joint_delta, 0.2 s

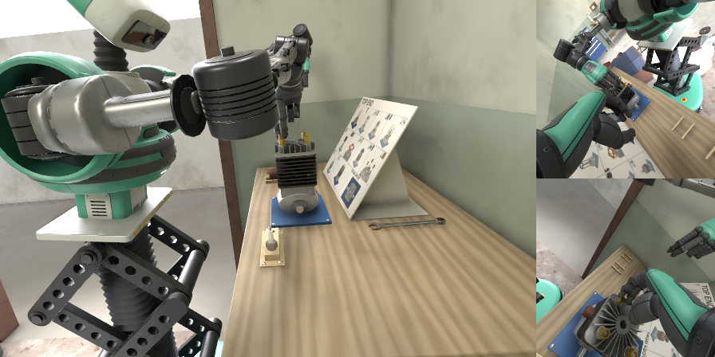R joints 99 18 -78 96 106 -67 -20, 392 126 211, 0 0 -100, -13 99 0, 0, tips 12 40 122, 24 59 125, 6 50 121, -10 40 62, -21 40 56. L joints 113 66 -86 77 132 -110 -83, 443 343 282, 0 0 -100, 34 94 0, 20, tips 15 -30 124, 24 -65 126, 7 -64 125, -10 -40 66, -21 -39 59. Torso joints 251. Base. Camera 374 -679 347, -4 95 -30, 100 1 -9

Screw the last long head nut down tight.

R577535435610352575875500t507519492i497485494m500496499r500500497l500500498 L501502500501500499500500t500500501i501500500m500500500r500500500l500500499 B500500500
